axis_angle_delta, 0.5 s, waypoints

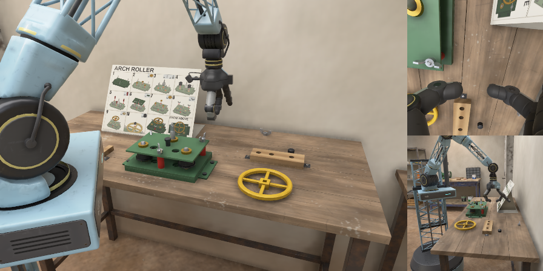R 557 439 135, 3 -1 -100, 52 86 1, 37, tips 0 -31 157, 30 121 161, 0 29 160, -30 125 156. Base. Camera 244 -537 510, 24 88 -40, 96 -27 -1

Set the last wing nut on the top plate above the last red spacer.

position: 8.6 2.4 -2.1; rotation: -0.03 -0.09 1.00 40.8; gripper: 2.8; thumb: 0.0 0.3 0.1; index: 0.0 0.4 -0.3; middle: 0.0 -0.2 0.0; ring: 0.0 0.0 0.1
base: 0.0 0.0 0.0
